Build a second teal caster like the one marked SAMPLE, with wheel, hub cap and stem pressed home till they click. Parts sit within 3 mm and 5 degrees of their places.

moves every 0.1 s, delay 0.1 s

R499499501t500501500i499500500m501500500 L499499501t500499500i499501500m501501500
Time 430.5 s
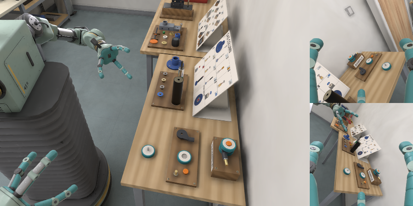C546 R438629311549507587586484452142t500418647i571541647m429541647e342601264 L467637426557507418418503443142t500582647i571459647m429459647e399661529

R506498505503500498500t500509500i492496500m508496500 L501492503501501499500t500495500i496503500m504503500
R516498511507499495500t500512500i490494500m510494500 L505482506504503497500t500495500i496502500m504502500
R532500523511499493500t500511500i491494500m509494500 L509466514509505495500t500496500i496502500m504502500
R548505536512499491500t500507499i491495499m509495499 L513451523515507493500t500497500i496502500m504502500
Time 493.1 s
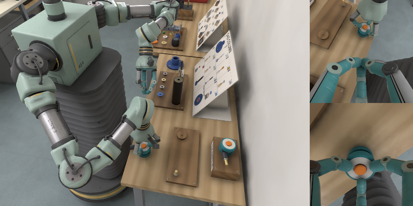C546 R491699371500600500401500490034t500475632i521512632m479512632e444655322 L494661417499577436428455447000t500508647i507496647m494496647e520618520

hold
R499499500t500500501i502501501m498501501
R499495500t500504499i497498499m503498499
R499490500t500509497i490494495m509494495
R499484500t500512494i485491491m515491491
R499481500t500498502i502501502m498501502
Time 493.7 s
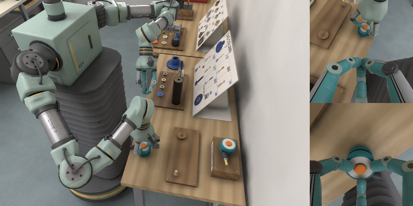C546 R491698371500600500401500490028t500478631i519511631m481511631e444654321 L494662417499577436428455447000t500508647i507496647m494496647e520618520

R499484501
Rt500493503i508505505
hold
hold
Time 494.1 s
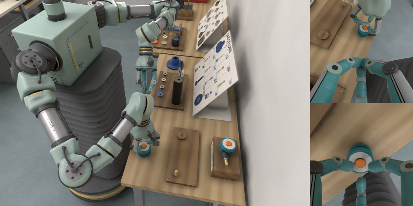C546 R491693371500600500401500490030t500477633i520511632m480511632e446650320 L494661417499577436428455447000t500508647i507496647m494496647e520618520

hold
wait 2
Rt500496504i504502504m496503504
R499499500t500482513i518510513m482510513
Rt500459516i536521516m464521516
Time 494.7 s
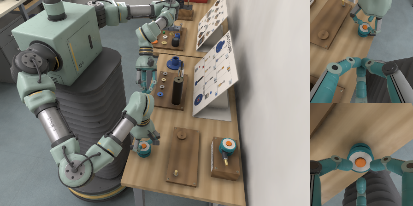C546 R491693371500600500401500490038t500473635i523513635m477514636e446650320 L494661417499577436428455447000t500508647i507496647m494496647e520618520

Rt500454509i541524509m459524509
Rt500464500i528516501m472516501
Rt500481497i517510497m483510497
hold
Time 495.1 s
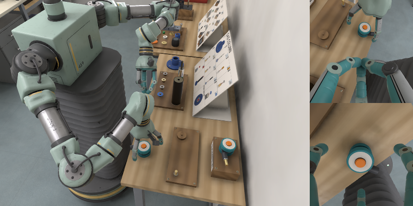C546 R491693371500600500401500490136t500423647i565538648m435538648e446650320 L494661417499577436428455447000t500508647i507496647m494496647e520618520

Rm496502499
R499498500t500503501i498499500m502499500
R501491498499500498500t500515500i490494500m510494500
R503482495498500496500t500514500i490494500
R511475486496501489500t500509499i491495499m508495499
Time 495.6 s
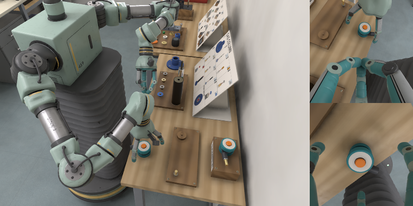C546 R491693371500600500401500490137t500424647i566538647m433538648e446649320 L494661417499577436428455447000t500508647i507496647m494496647e520618520

R519472476493502481500t500505499i491495499m508495499e490496492
R526474467491502474500t500504500i490494500m509495500e481510494
R529479463489502470500t500505500i490494500m510494500
R531486461489503469500t500506500i489494500m510494500
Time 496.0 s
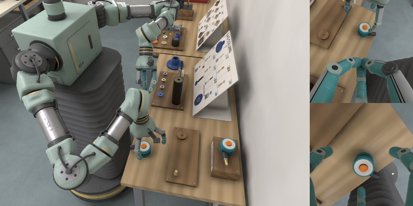C546 R497685365517598494402516491111t500436646i553531646m445532647e444647317 L494661417499577436428455447000t500508647i507496647m494496647e520618520

R530494462489503470500t500507500i490494500m510494500
R526499466490503474500t500508500i490494500m510494500
R521501471491502478500t500508500i490494500m510494500
R513500481494501485500t500508500i490494500m511494500
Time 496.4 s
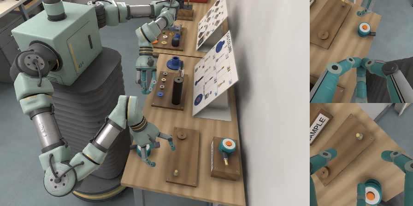C546 R508682353546587484411545490086t500444646i541524647m457524647e434658318 L494661417499577436428455447000t500508647i507496647m494496647e520618520

R507499490t500508500i496497500m506497500
R502499496498500496500t500512500i496498500m505498500
Rt500512500m504498500
Rt500502500i495497499m505497499
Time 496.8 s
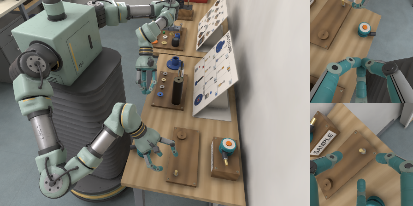C546 R512682348557580479418556489065t500455647i533519647m466519647e429663319 L494661417499577436428455447000t500508647i507496647m494496647e520618520

Rt500510497i483490494m517490494
Rt500506500i498499500m502499500
R504501499502500505500t500511501i495497502m505497502
R509504497505500512500t500509502i501500503m500500503
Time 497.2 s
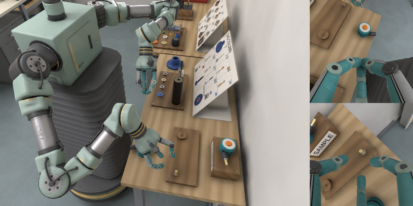C546 R512682347557579479418556488041t500466645i522513644m477513644e428663319 L494661417499577436428455447000t500508647i507496647m494496647e520618520

R517508494508500521500t500504501i497498501m503498501e535484505
R522511492511500528500t500504499i498499499m502499499e547477508
R525513492513500533500t500510496i487493495m513492495e555472513
R526513491514500535500t500502500i498499500m502499500e558469518
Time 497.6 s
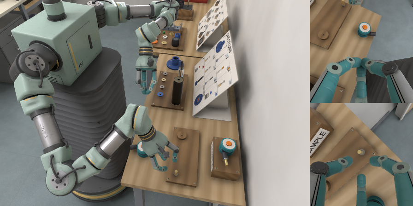C546 R516685346542590484409541492036t500474647i522513647m478513647e437659320 L494661417499577436428455447000t500508647i507496647m494496647e520618520

R522512493512500531500t500505498i493496497m507496497
R518513494510500524500t500497502i504502502m496503502
R511517497506500516500t500498501
R505521498
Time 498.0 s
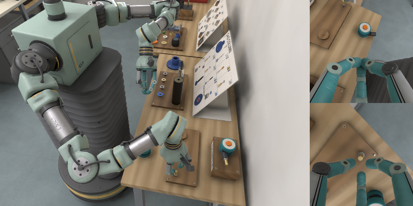C546 R523691344508600497400508495022t500479645i516509644m484509645e453650326 L494661417499577436428455447000t500508647i507496647m494496647e520618520

R501521499m498501501
R499518500t500502500i499499500m502499500
R499512500t500511500i491495500m509494500
R499506501500500500500t500505498i493496497m507495497
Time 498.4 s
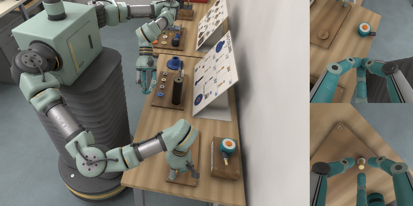C546 R524697343500600500400500495029t500477646i519511646m481512647e456652330 L494661417499577436428455447000t500508647i507496647m494496647e520618520

Rt500501500i499500500m501499500
Rt500504501i497499501m504498501
Rt500502501i499500501m502499501
Rt500505500i496498500m504498500
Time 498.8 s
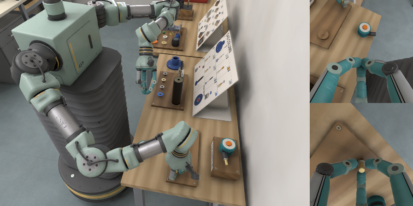C546 R524699343500600500400500495017t500484646i514508646m486508647e456653330 L494661417499577436428455447000t500508647i507496647m494496647e520618520

Rt500509496i489494494m511494494
Rt500502500i499499500m501499500
Rt500504498i495497497m505497497
Rt500510495i487492493m513492492
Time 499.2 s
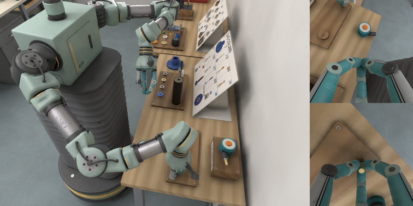C546 R524699343500600500400500495008t500488646i511506646m490505646e456653330 L494661417499577436428455447000t500508647i507496647m494496647e520618520

Rt500516491i481489487m520489486
Rt500514492i482490488m518490488
Ri483490489m517491489
Rt500513493
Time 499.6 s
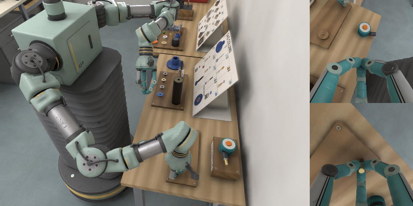C546 R524699343500600500400500495005t500489646i510506645m492505645e456653330 L494661417499577436428455447000t500508647i507496647m494496647e520618520

R498489500
R497478501500500499500
R485473503500499494500
R470475507500498488500
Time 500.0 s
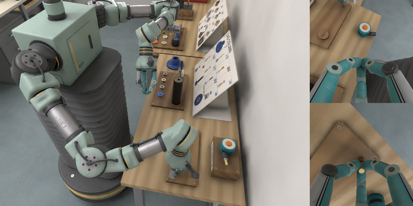C546 R524696343501600500400501495005t500489646i510506645m492505645e456652329 L494661417499577436428455447000t500508647i507496647m494496647e520618520

R453482511501496482500e443517469
R442486513501495478500e428525470
R434489515502495475500e416529475
R429490517501494473500
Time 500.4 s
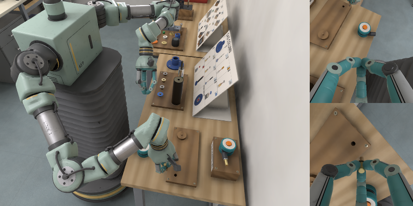C546 R511690346520598501402520491005t500489646i510506645m492505645e441654320 L494661417499577436428455447000t500508647i507496647m494496647e520618520

R430492515501494472500 L499500497502500500500
R438497510501494472500e394511488 L498504489506500500500
R448502504501494472500e393497491 L498508480510500499500
R458510500501494473500e398486495 L497512470514500499500
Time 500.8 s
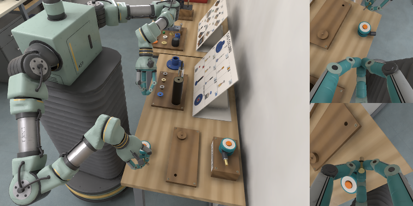C546 R491689350548587505413548487005t500489646i510506645m492505645e410662313 L493662416499579438428457446000t500508647i507496647m494496647e521617518

R466516500500494474500e407481501 L497514464516500499500
R470520502500494475500e417480507 L497517460518500499500
R469519513500493473500e424484515 L497518456520500499500
R465516526500493471500e425498530 L496521453523500499500
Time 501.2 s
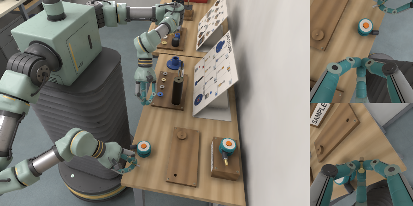C546 R481694349570571509431570483005t500489646i510506645m492505645e380657312 L493668404499588453428467439000t500508647i507496647m494496647e525613498

R463512536501492468500e423513549 L495523449524500499500
R463508541501492466500e424524566 L494527445525500499500t500497498
R465509539500492464500e432528576 L495531444524500499500
R469515533500493464500e447532581 L495534448521500499500
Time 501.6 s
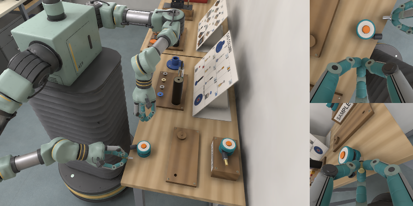C546 R471697359589543516460590480005t500489646i510506645m492505645e356659324 L492676388499598478428484433000t500508646i507496647m494496647e522609469

R474520528500493466500e465536580 L496534454517500499500
R479521524500493470500i484491489m516491490e481536573 L497531463512500499500
R484518520500494477500e494531559 L498525472509500499500
R490511514501496485500 L499515483
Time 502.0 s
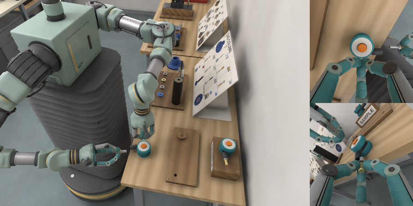C546 R463702367597509522495598479005t500489646i510506645m492505645e341670349 L491687374499600497428497431000t500508646i507497647m494496647e511611444

R495505508
L499502498
R499499502500499499500
hold
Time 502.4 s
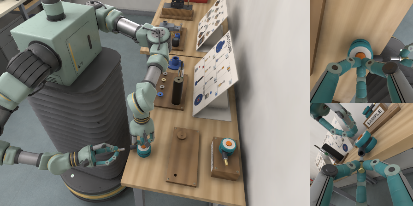C546 R461705369597500525505598480005t500489646i510506645m492505645e341675359 L491690371500600500427500431000t500508646i507497647m494496647e507613438

hold
hold
Lt500496498
L500498502
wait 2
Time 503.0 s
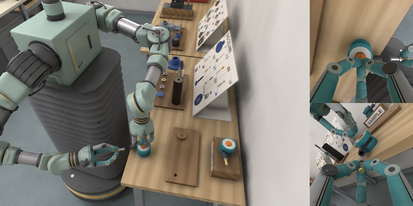C546 R461705369597500525505598480005t500489646i510506645m492505645e341675358 L491690371500600500427500431000t500508646i507496647m494496647e507613438

hold
L500500502
L500505502
L500511502
L500515501
Ri483490489m516490489 L500516501
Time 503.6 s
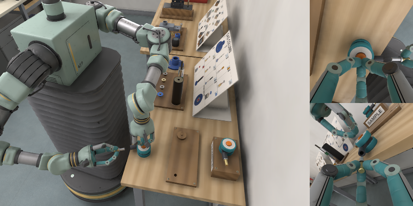C546 R461704369597500525505598480005t500489646i510506645m492505645e341675358 L492691372500600500427500431000t500508646i507496647m494496647e507614438

L499516501
L499518501t500494498i494504497m507503497
L499519501t500483491i479512485m522512485
R501500500 L499520501t500473481i467519470m533519469
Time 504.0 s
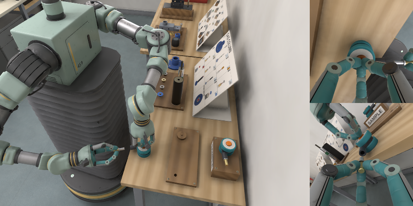C546 R461704370597500525506598480005t500489646i510506645m491505645e341675358 L492694371500600499428500431000t500507646i507496646m494496646e507616438

L500520501t500470478i464521464m537522463
Lt500471478
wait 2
R501499500
R503499500
R505499500 L500518502
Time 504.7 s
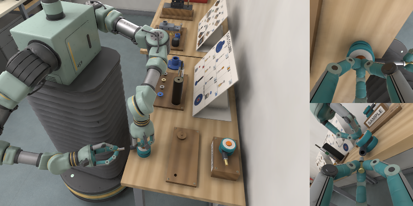C546 R461704370597500525506598480005t500489646i510506645m491505645e341675358 L491694371501600499428500431000t500505645i505496645m496496645e507617437

R507499500e504505504 L500516502
R508499501e504506505
R508499501e504507506 Li464521465
R507499501e504506505
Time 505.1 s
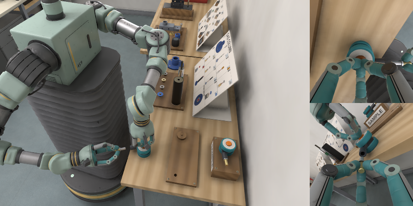C546 R462704370597500526506598480005t500489646i510506645m491505645e342676359 L491694371500600499428500431000t500505645i505496645m496496645e507616437

R507499500e504506504
R507499500 L500515502
R507499501
R507499502
